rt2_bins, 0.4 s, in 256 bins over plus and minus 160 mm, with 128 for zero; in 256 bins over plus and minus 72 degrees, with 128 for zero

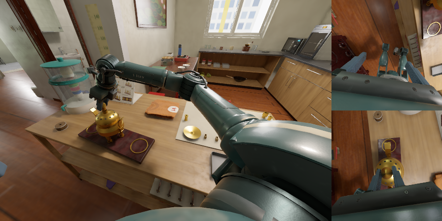R 616 -76 237, 38 29 -88, 63 -78 1, 29. L 313 160 356, 0 0 -100, 0 -100 0, 110. Base. Head -37 36. Camera 98 -53 520, 65 -49 -59, -60 -80 0

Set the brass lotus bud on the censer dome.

0 128 127 128 128 128 75 203 128 128 128 128 128 128 0 128 128 128 128 128
